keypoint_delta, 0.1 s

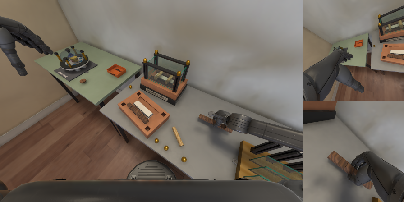R 395 594 300, 0 100 0, 43 0 91, 25, tips 16 27 124, 21 67 125, 4 66 125, -12 64 122, -27 64 109. L -358 177 302, 0 100 0, 0 0 -100, 96, tips 15 12 123, 21 -106 124, 4 -106 125, -13 -107 122, -28 -104 102. Base. Head 0 51. Camera 650, 0 78 62, 100 0 0

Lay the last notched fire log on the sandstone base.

R440481527505501513496501485t499519494i500490497m500495498r500497499l500500500 L500500500 B500500500 E500500
